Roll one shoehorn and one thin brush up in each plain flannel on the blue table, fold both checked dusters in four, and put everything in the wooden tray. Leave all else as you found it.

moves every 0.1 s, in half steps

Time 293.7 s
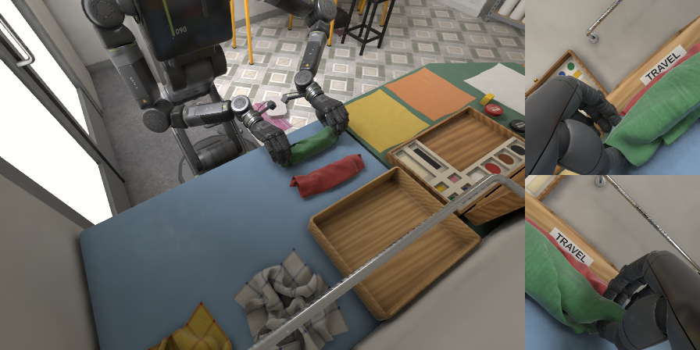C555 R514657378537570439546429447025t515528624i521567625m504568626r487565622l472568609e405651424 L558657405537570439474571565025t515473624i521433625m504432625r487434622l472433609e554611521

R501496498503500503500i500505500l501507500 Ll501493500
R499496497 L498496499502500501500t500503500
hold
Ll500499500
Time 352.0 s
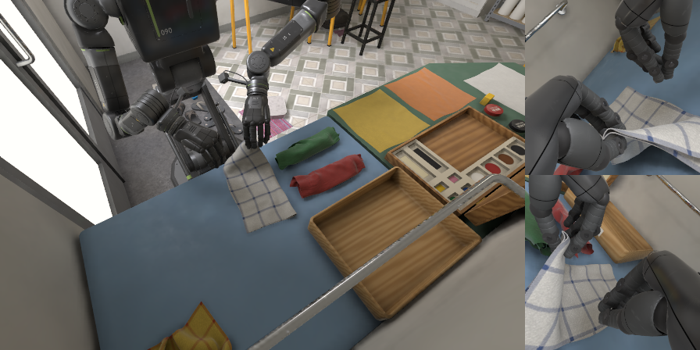C555 R467640365532594486586465463000t515540626i521550626m504550625r488550622l473551609e377648411 L489640378498594465507535593000t516462624i522447625m504448625r488452622l472450609e546576469

R504490493504498508500t500505498r500501500 L503490491509502499500
R501494498i499498499m500499500 L501494498
Rt501505498
Rm500499500
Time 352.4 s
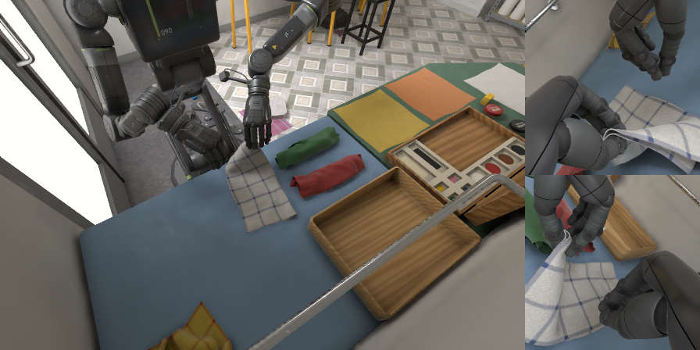C555 R467639364529595488588469463000t514541625i521550626m504550625r488551622l473552609e379647408 L489639377498595469508531595000t516462624i522447625m504448625r488453622l472450609e545573468

hold
hold
Rt501506499
R499498504i501500500
Ri501501500
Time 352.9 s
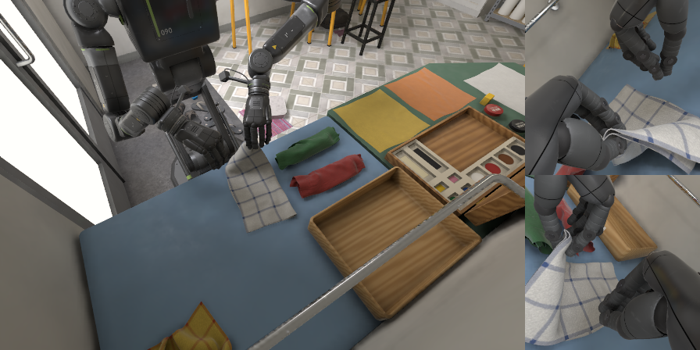C555 R467639364529595488588469463000t514540625i521549625m504550625r488551622l473552609e379647408 L489639377498595469508531595000t516462624i522447625m504448625r488453622l472450609e545573468

Rt501505498 L497496503
R497498501t501503499i500502500
hold
hold
Ri500501500
Rt501504499
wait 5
Rt500504498
Ri501503501l500501501 L499500502
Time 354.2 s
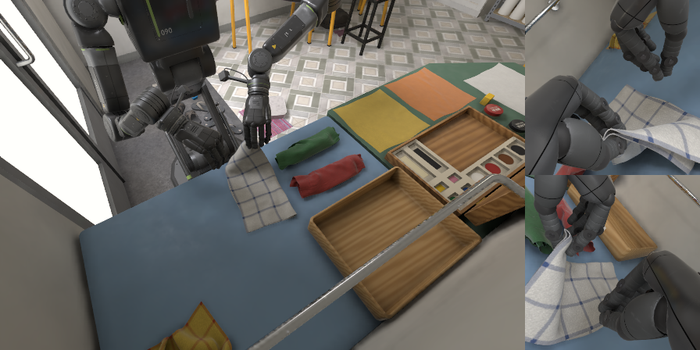C555 R467639364529595488588469463000t514540625i521549625m504550625r488551622l473552609e379647408 L489639377498595469508531595000t516462624i522447625m504448625r488453622l472450609e545573468

R489498502498502495500t500497500i501511503m500507501r499507501l498507502 L498502506497498501500
R475500504495504490500t500482501i502520503m500521502r500515501l497516502 L494506511491498501500
R463504509494506487500t500472500i500530500m500532501r500526501l499525501 L490510518487496502500
R456506512493508485500t501474499m500524499r501526499l501521500 L489514520483496500500
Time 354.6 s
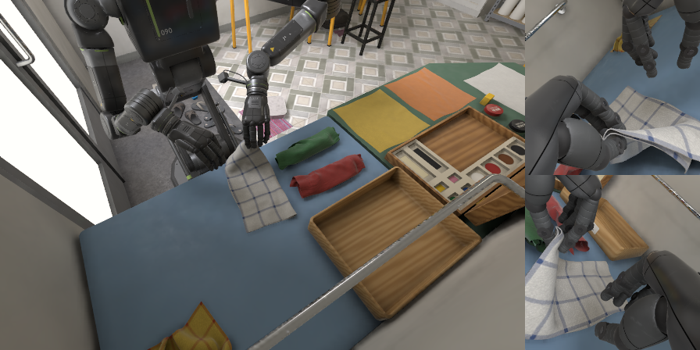C555 R462639365535592484584462462037t514521625i522571629m504574627r487570623l471572611e373649413 L488640379498593463505537593000t516462624i522447625m504448625r488453622l472450609e546578470

R454510516491508482500i499517497m500514498l501514499 L488516521481494500500e506552521
R456514517489508482500i499508498l501509498 L488518521480494502500
R459516522489510482500t500498500 L489520520481494500500
R462518525489510482500i500500499m500501500e456512586 L489520520483494500500
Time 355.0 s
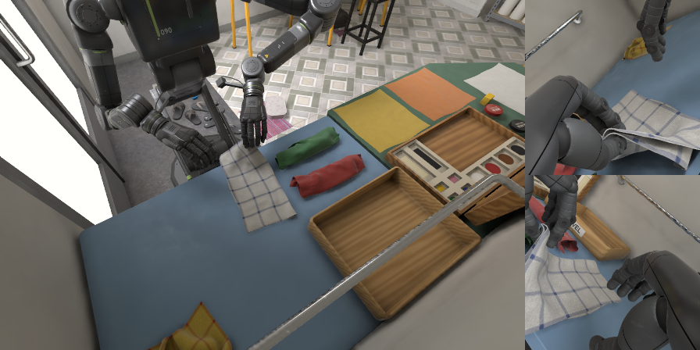C555 R454642368545586475575448460057t515510624i521583626m504582625r488583622l472584609e361652427 L486644383500587451502549587000t516462624i522447625m504448625r488453622l472450609e547589474

R468518531491510482500t500501500 L487520519483492500500
R472520537491510482500 L487522521481492500500
R472526545489510482500 L487524521481494500500
R468532550487510483500 L489524520483494500500
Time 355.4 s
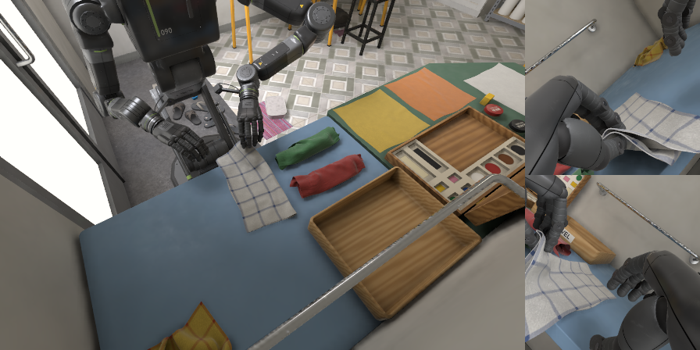C555 R448647376554577466565436459056t515511624i521582625m504582625r488583622l472585609e352653446 L483649387502580440497560580000t516462624i522447625m504448625r488453622l472450609e545601478

R469536548489510483500 L490524518483492500500i499503499
R474538544489510483500 L486526516484490499500e481546506
R488542530489510488500 L486528516484490499500e478546503
R499546516492510491500 L486530516484490499500e475546504
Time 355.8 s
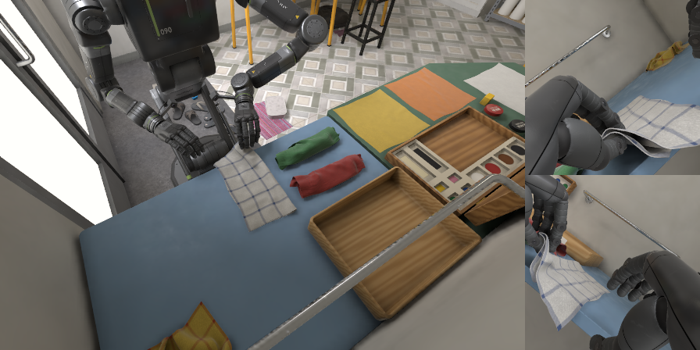C555 R443655383559568456555427460056t515511624i521582625m504582625r488583622l472585609e343647463 L481654390507572431493569572000t515461624i521447626m504448625r488453622l472450609e541611480

R514544507494510492500 L487532514484492499500e475546504
R523540506496510494500 L488528511486492497500
R527536503497508497500 L490522509490494499500
R523526500 L493514508492494499500
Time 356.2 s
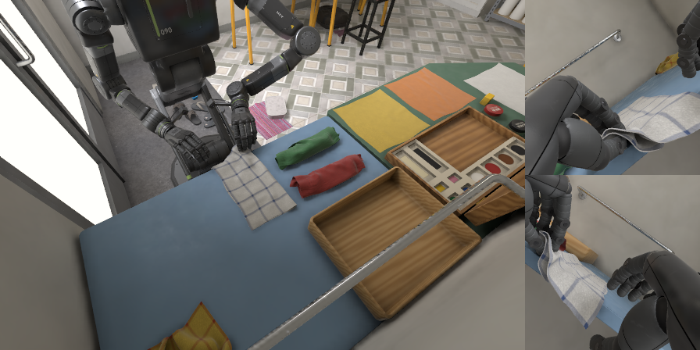C555 R448663384558564450549423459056t515511624i521582625m504582625r488583622l472585609e347648467 L479659392512565425490576564000t515461624i521447626m504448625r488453622l472450609e536619480

R513514498501502498500 L495508502
L498504499
hold
hold
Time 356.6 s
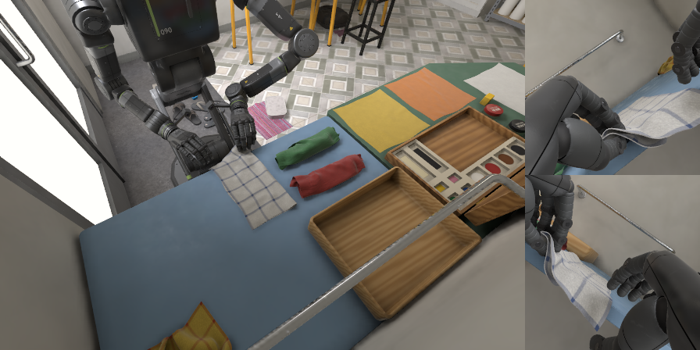C555 R449664384558564450549423458056t515511624i521582625m504582625r488583622l472585609e349649467 L478660393513564424489577563000t515461624i521447626m504448625r488453622l472450609e535621480

hold
R501500498
R501500496 L501500496
hold
L501500496
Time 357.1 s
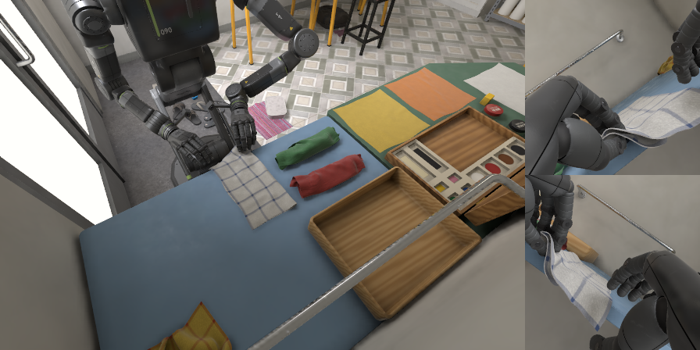C555 R449664384558564450549423458056t515511624i521582625m504582625r488583622l472585609e349649467 L478660392513564424489577563000t515461624i521447626m504448625r488453622l472450609e535621480

hold
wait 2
L500492500
L500484500502498501500
L500478500
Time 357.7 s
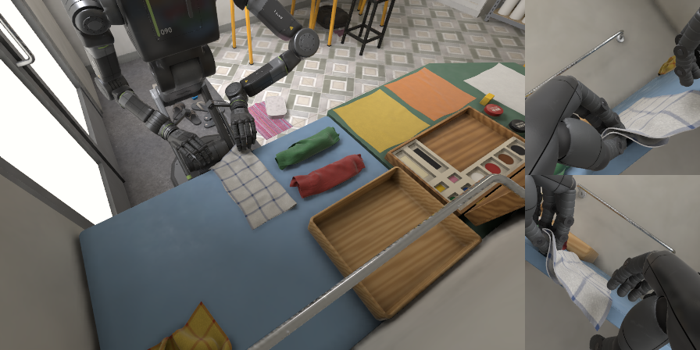C555 R449664384558564450549423458056t515511624i521582625m504582625r488583622l472585609e349649467 L478659392513564425489576564000t515461624i521447626m504448625r488453622l472450609e535620480

L498474499502498501500
L498472499502498501500
L498472499504498501500e505488491
L498474499503498499500e504488489
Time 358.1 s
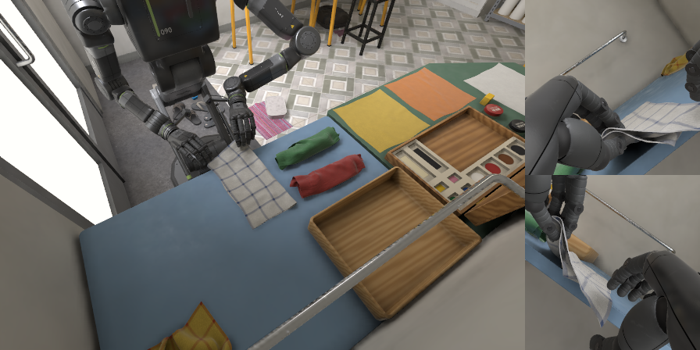C555 R449664384558564450549423458056t515511624i521582625m504582625r488583622l472585609e349649467 L478653393514566426488575565000t515461624i521447626m504448625r488453622l472450609e536619480

L499476497503498499500
L499482497502498501500
L499486497
L500492500
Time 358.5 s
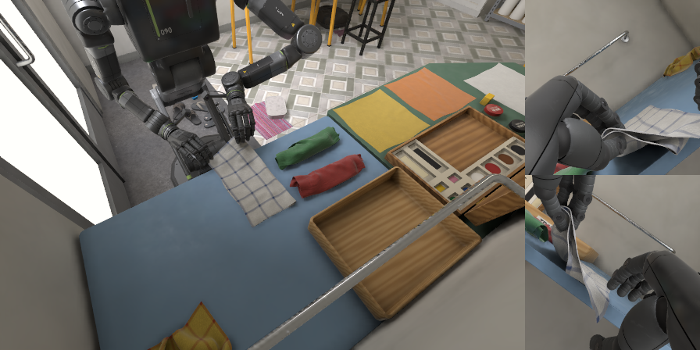C555 R449664384558564450549423458056t515511624i521582625m504582625r488583622l472585609e349649467 L478649392515567427487574565000t515461624i521447626m504448625r488453622l472450609e537617479

hold
hold
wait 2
R499500504 L497500503
R497502509 L496498507
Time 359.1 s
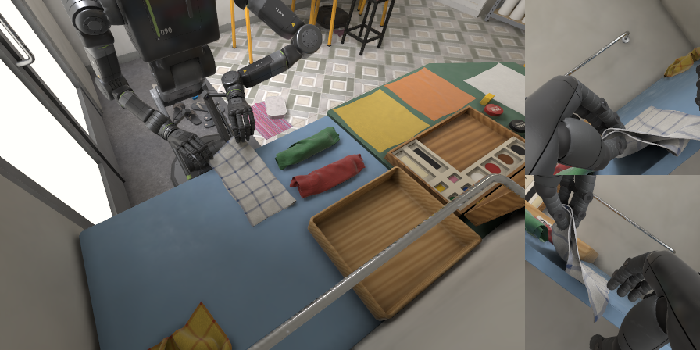C555 R449664384558564450549423458056t515511624i521582625m504582625r488583622l472585609e349649467 L478649393515567427487575565000t515461624i521447625m504448625r488453622l472450609e537617479

R495504515 L492498512500502500500
R492504518 L491498514
R491504520 L490498516502502501500
R491506520 L491496514502502501500
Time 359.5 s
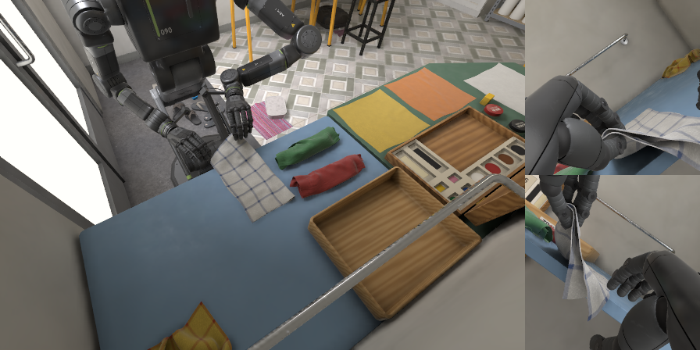C555 R447665387558564450549423458056t515511624i521582625m504582625r488583622l472585609e347647470 L476649395514567427488575565000t515461624i521447626m504448625r488453622l472450609e537618480

R494506517 L493496514500502500500
R495504515 L494498513500502500500
R494502513 L495498509500502500500e502496501
R495502509 L496498505500502500500
